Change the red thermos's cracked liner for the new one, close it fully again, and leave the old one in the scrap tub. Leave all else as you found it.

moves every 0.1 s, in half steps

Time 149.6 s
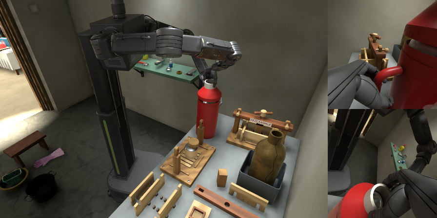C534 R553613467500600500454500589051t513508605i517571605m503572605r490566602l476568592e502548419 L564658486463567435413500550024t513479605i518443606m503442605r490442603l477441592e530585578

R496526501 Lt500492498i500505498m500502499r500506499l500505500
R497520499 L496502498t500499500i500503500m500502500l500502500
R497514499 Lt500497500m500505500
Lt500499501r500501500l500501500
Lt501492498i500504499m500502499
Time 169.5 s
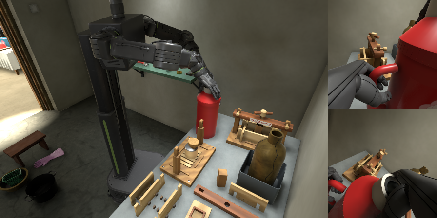C534 R553629467502600501582499442081t511487602i518590604m503590605r489588602l477585587e501559416 L563659485463567435413500550012t513473604i518449606m503448605r490448602l477447592e530587577

R493530500501536504500t504508502e525474546
R494530499501526504500e517484539
R501500497500500500500i499484504m501485502e501502502
Re495510489 Ll501501500
R502502499t505508502m500485502
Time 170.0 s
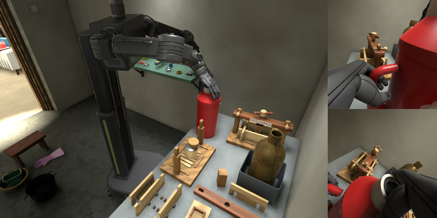C534 R553629467502600499576498436081t512487602i518588604m504588605r489588602l477585587e503554420 L564659485463567435413500550012t513473604i518449606m503448605r490448602l477447591e530586577

hold
hold
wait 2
Ll500501500
R498512501m502487501e501504502
R498528501m502487500e505498511
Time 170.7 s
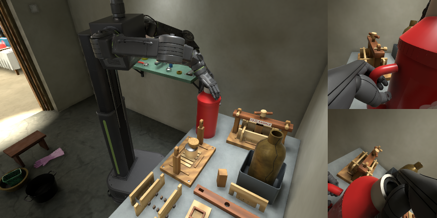C534 R553629467502600499577498436081t513487602i518588604m503587606r489588602l477585587e503555420 L563659485463567435413500550012t513473604i518449606m503448605r490448602l477447592e530586577

R498534501503504501500e509492520
R497534499503514501500t502509502e512488528 Ll500500499
R497534499502524503500e515490536 Ll501501499
R497532499502536503500e519488548
R497532499501542502500e519498548
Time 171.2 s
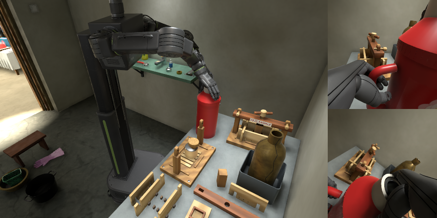C534 R553629467502600500570499429081t510487602i519589604m504589605r489588602l477585587e505549425 L563659485463567435413500550012t513473604i518449606m503448605r490448602l476445591e530586576

R496532498501546502500t506508502m500485501e518500551
R496532498501544502500t507508502e516502547 Ll501502500
R496532498501536502500t508508502i497485503e513504540
R496532498501528502500t509508502m499484501e510506532 Ll501503500
R496532498502522503500t510508502e509510528
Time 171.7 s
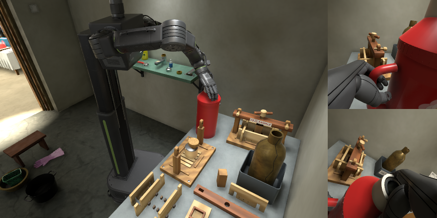C534 R553629467503600499551498414081t508487602i519589604m505589605r489588602l477585587e507546433 L563659485463567435413500550012t513473604i518449606m503448605r490448602l477445592e530586576

R496532498502520503500t511508502i496485503e508508526 Ll501503500
R496532498502520503500t511508502e508514522
R496532498503520501500t512507502m499483501e508514522
R496532498503522501500t513507502e506512520
R502502496500500500500t514507502e500500500 Ll501504499
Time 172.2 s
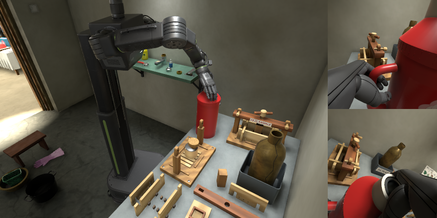C534 R553629468503600499542498409081t508487602i519589604m505589605r489588602l477585587e508544437 L563659485463567435413500550012t513473604i518449606m503448605r490448602l477445592e530586576

Rt515507502i495485503m498482501 L501502497
R502502496t515507502
Rt514508502m499483501
Ll501505499
Rm500485501
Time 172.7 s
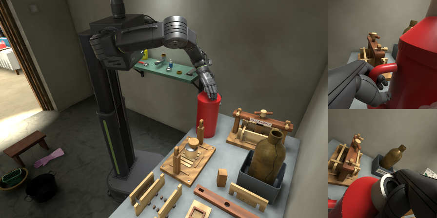C534 R553629467503600498546497411081t515486602i516587604m502586605r489588602l477585587e508544436 L564659485463567435413500550012t513473604i518449606m503448605r490448602l477445592e530586577

R499506498503504501500t508508502
Ri499487503 Ll501506498
R499508498m500486501
R499520498t507509502m501486501e504508509 Ll501507498
R499534498t506509502m501487501e506510520
R499538498503512501500i499487503e508512526
R501538497504520502500t506509502i500486503 Ll502507499
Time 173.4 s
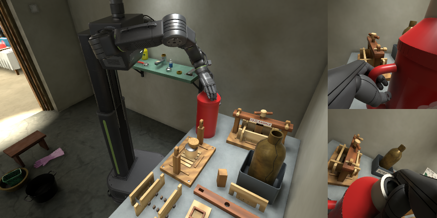C534 R553629468504600498545497411081t515486602i517587605m503587606r489588602l477585587e508542438 L563659485463567435413501550012t513473604i518449606m503448605r490448602l475444591e530586576

R501536497504526502500t505509502m501487501e509522523 Ll503508499
R499536496502530503500t505509502i499486503e509526523
R498536497502530503500e509526523 Ll503509498
R498536497502532503500t508508502m498486501e508526522 Ll503509498
R497536495502528503500t509508502i495486503e507526517 Ll503509498
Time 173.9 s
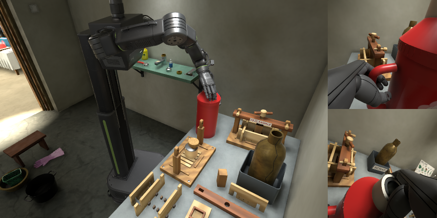C534 R553629468504600499533497406081t507487601i521588605m506589605r489588602l477585587e508542441 L564659485463567435413501550012t513473604i518449606m503448605r490448602l476445592e530586576

R502502496500498500500t509508502m497485501e499498498 L502502496500500500500l503509498
Re499502491
Ri494486503m497485501 Ll503509498
Rt510508502i495486503m498485501 Ll502508498
L493498500l501507498
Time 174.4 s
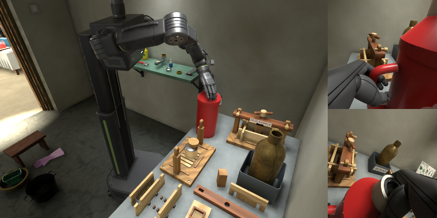C534 R554629468505600499535497406081t508487601i518587605m503587605r489588602l477585587e508541441 L565659485463567435413501550012t513473604i518449606m503448605r490448602l478447592e531586576

hold
Rm499487500
hold
Rm500487500 Ll502507498
hold
Rt508509503m500488501
Rt508510503m500488501
Ri498487503 Ll502507499
Ri498487502m501489501
R499504496t508512503i498486503m501488501r500499500
R499498496t508509502i498489502m501491501r500502500l500503499e501498504 Ll502507498
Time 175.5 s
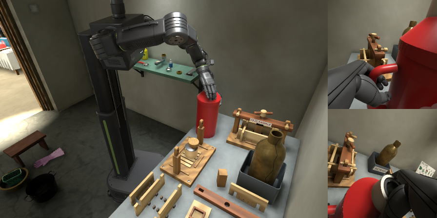C534 R554629468505600498534497406081t508487601i517587605m503587605r489588602l477585587e508541441 L565659485463567435414501550012t513473604i518449606m503448605r490448602l477446592e530586576

R499488496m500492501e498486508
R501470497t508509502e495474506
R499452498i498489502m500493501e490460507
R497438499t505507502m500497500e487452502 Ll500503499
R496430498t500500501i501501500m500506500e483442507 Ll500501499
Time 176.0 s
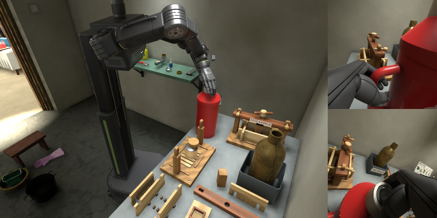C534 R554622468504600499533497406070t516495603i515576607m503580606r489590602l476588586e507535442 L564659485463567435413501550012t513473604i518449606m503448605r490448602l478452590e530587577

R496428498t497496500i502510498m500509499e480440509
R496432498t497494500i502512498m500508499e480446509 Ll500499500
R497444499i502509498e483460504
R497458499i501505499 Ll500498500
R499476498 Ll500497501
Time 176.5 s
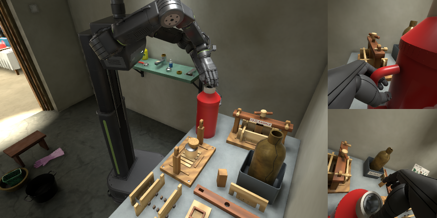C534 R554610468504600499532497405081t513489603i518589604m503589605r489590602l476588586e503525443 L564659485463567435413501550012t513473604i518449606m503448605r490448602l478451590e530587577

Ll500496501
R498496497
Ll499498501
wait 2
R495498489502498496500
R494498477506496491500
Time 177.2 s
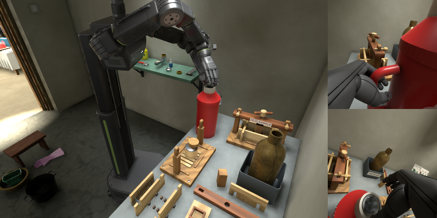C534 R554608467504600499532497405081t513490603i518588604m503589605r489590602l476588586e502524442 L564659485463567435413501550012t513473604i518449606m503448605r490448602l476446592e530587577

R490498458511492480500
R485500440515488473500
R480500426519486468500e459490395
R478500418521484464500e451506376
R478498415523484462500e439526360
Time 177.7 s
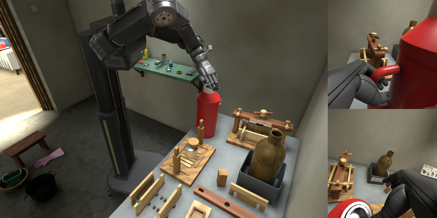C534 R552608456522597510540500408081t513490603i518588604m503589605r489590602l476588586e496521426 L564659485463567435413501550012t513473604i518449606m503448605r490448602l476446592e530586577

R478500415523484462500e428550350
R478500415523484462500e415576345
R480500414522484461500e398592349
R481500413523484460500e382604360
R481500413523484460500e367610378
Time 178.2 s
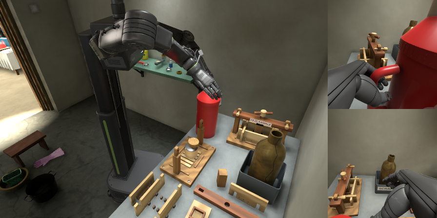C534 R550608440544585529551503414081t513490603i518588604m503589605r489590602l476588586e478535395 L564659485463567435413501550012t513473604i518449606m503448605r490448602l476446592e530587577

R480502414522486461500e359614398
R478510415520490462500e364606423
R469536424513504469500e393604450
R461566437506518481500e427600475 Le501502494
R453596457503530491500e463598492
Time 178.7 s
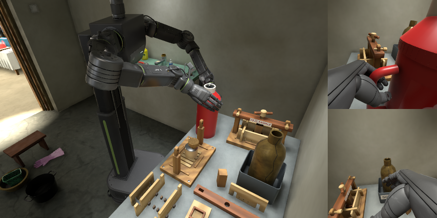C534 R546611425560569541555501417081t513490603i518588604m503589605r489590602l476588586e453557380 L564659484463567435413501550012t513473604i518449606m503448605r490448602l476446592e530587577

R451614475501536494500e491596504
R449624489501538497500e504598512
R447626498499538498500e508606522
R447628500500538500500e503612529
R445624501500536500500e497612534
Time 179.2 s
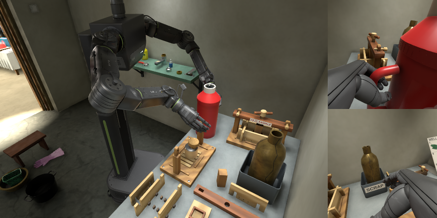C534 R537634420570567525534500406081t513490603i518588604m503589605r489590602l476588586e452577382 L564659485463567435413501550012t513473604i518449606m503448605r490448602l476446592e530587577

R442606504500532500500e486598532
R440582505500528500500e464592532
R439556506501524502500e421600537
R431528502501520502500e381604546
R422506496498518501500e358594552
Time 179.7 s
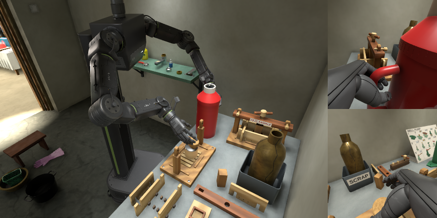C534 R525653420573567510512501401081t513490603i518588604m503589605r489590602l476588586e442598389 L564659485463567435413501550012t513473604i518449606m503448605r490448602l476446592e530587577

R418492491497516499500e358572554
R430494490497516499500e385552552
R448502492499514498500e418540547
R475512495e452534540
R496518498500506500500e479530534
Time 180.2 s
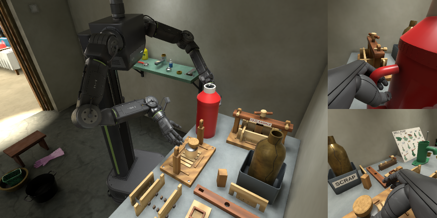C534 R513653418574567502502501400081t513490603i518588604m503589605r489590602l476588586e420609399 L564659485463567435413501550012t513473604i518449606m503448605r490448602l476446592e530587576

R506514501e494522523
hold
R501502502
hold
hold
hold
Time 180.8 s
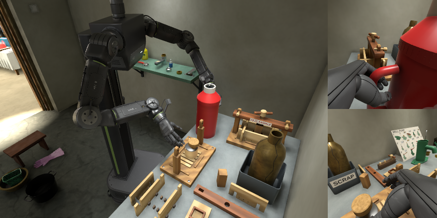C534 R513655418574567501501501400081t513490603i518588604m503589605r489590602l476588586e419611402 L564659485463567435413501550012t513473604i518449606m503448605r490448602l476446592e530587576

hold
hold
R501498502
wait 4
Ri500501500m500496500r500499500
Ri498501500m500476497r500484501l500495503
Ri496501499m501454480r501459491l502473506
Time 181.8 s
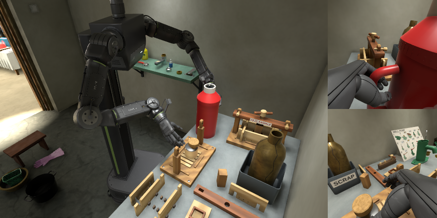C534 R514655418574567501501501400081t513490603i518589604m503587605r489589602l476588586e419612402 L564659485463567435413501550012t513473604i518449606m503448605r490448602l476446592e530587576

Ri496500500m502455464r502447467l506450492
Ri497501499m502472462r502462457l506450468
Rm501490475r501483465l503471460
hold
Rl500501491
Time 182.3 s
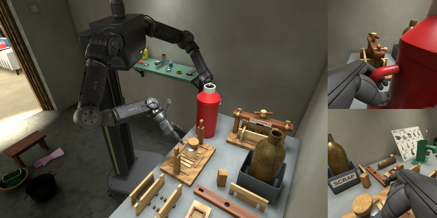C534 R514655418574567501501501400060t513490603i513589604m505537564r491534560l482532554e419612402 L564659485463567435413501550012t513473604i518449606m503448605r490448602l476446592e530587576

Rm500500499r500500498l501500498
Rr500500498l500500498
Rl501500498
Rr500500498
Rl500501499
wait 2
R498500501
R503502501
R510508500499498498500t500507501i500491502e502514513
R523514499t500509501i500489502e504526527
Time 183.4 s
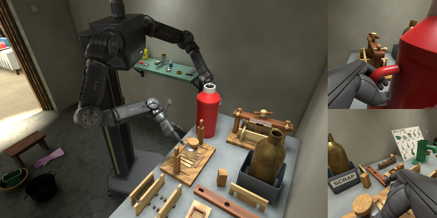C534 R515655418574567501501500400058t513491604i513588604m505536563r491533556l482533550e420612402 L564659485463567435413501550012t513473604i518449606m503448605r490448602l476446592e530587576

R533522499t500509501i500490501e505534538
R540526499499498498500t499506500i499494500e510540546
R543530499t499506500i499494500e514542549
R542532498t500506500i500494500e516542552
R539532500500498500500t500506500i500494500e518538551
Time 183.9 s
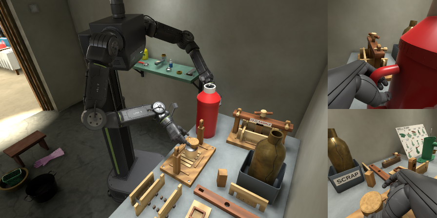C534 R523661418574567502503500400039t512503604i512574605m505536563r491533556l482533550e421620411 L564659485463567435413501550012t513473604i518449606m503448605r490448602l476446592e530587577

R532528500t500505500i500495500e516528540
R523520501t500504500i500494500
Rt500504500i500494500
Rt500499500i500498500
Rt500504500i500496500m500500499r500500499
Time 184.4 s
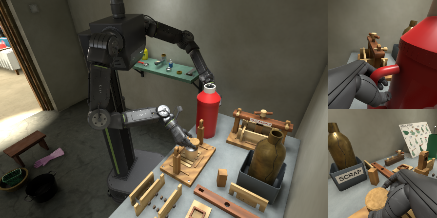C534 R528665418574567502503500400033t513507604i512568605m505536563r491533556l482533550e424624416 L564659485463567435413501550012t513473604i518449606m503448605r490448602l476446592e530587577

Rt500510500i501491500m500500497r500500498l500500498
R498500501t500515499i501487499r500500497l501500498
Rm500500497
Rt500515499i501486498m500500497r500500497l501501498
Ri501485498
Rm500500497r500500498l500500498
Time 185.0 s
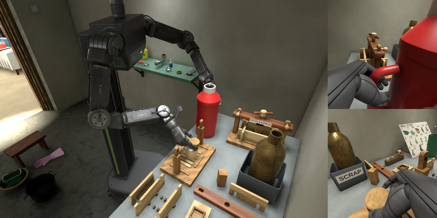C534 R528665418574567502503500400030t513509605i512567606m505537557r491533552l482534546e424624417 L564659485463567435413501550012t513473604i518449606m503448605r490448602l476446592e530587577

Rt500515498r500500498l500500498
hold
Rm500500498r500500498l500500498
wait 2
R497488499m500501498r500501498l500501499
R498474501
R500450500
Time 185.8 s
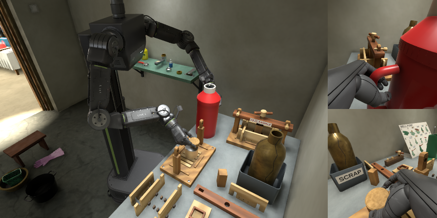C534 R527663418574567502503500400031t512509604i512567605m505537553r492534548l482534543e424623416 L564659485463567435413501550012t513473604i518449606m503448605r490448602l476446592e530587576

R501430502500496500500e494498499
R509420503500488500500
R521420505499476498500
R533422506499466498500
R540422509499460498500
